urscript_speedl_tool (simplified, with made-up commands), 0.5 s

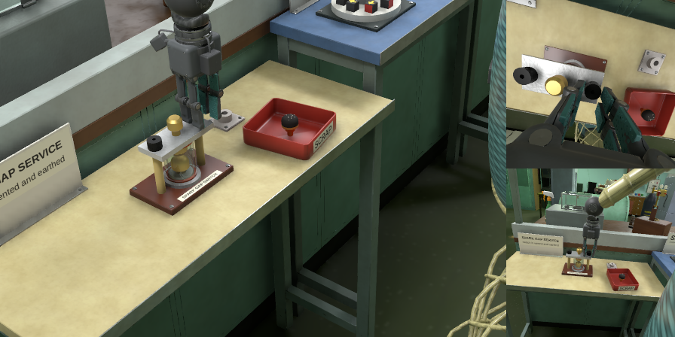R -138 783 1300, -1 100 0, 68 0 73, 30. Base. Camera 918, -3 58 82, 100 6 0

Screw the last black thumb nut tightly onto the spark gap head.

speedl(in_tool([0.014, 0.025, -0.001, 0.01, 0.01, -2.03]), a=5)
rq_move(186)
set_base([0.000, 0.000, 0.000])
